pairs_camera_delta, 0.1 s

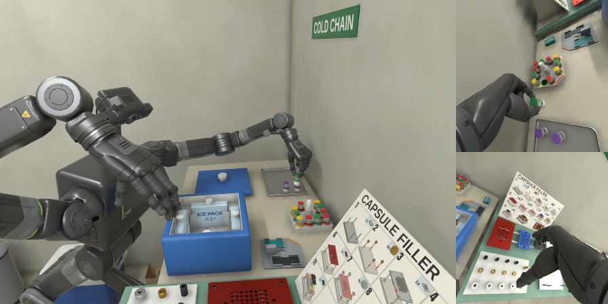R -151 96 519, 6 93 36, 96 5 -27, 96, tips 15 -12 123, 21 106 124, 4 106 125, -13 107 122, -28 104 102. L 276 88 1117, 6 93 37, -49 -29 82, 7, tips 15 -32 124, 16 -63 125, 7 -45 63, -10 -42 56, -22 -42 51. Base. Camera 628, -6 -93 -36

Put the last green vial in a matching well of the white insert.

R: position x=+0 y=+0 z=+0 thumb thumb_x=+0 thumb_y=+0 thumb_z=+0 | L: position x=+14 y=+23 z=-49 rotation rx=+0.2 ry=+4.0 rz=+1.4 grip=-7 thumb thumb_x=+1 thumb_y=-11 thumb_z=-3 index index_x=+2 index_y=+10 index_z=-3 middle middle_x=+0 middle_y=+0 middle_z=+0 ring ring_x=+0 ring_y=+0 ring_z=+0 little little_x=+1 little_y=+1 little_z=+1 | base forward=+0 left=+0 turn_left=+0.0
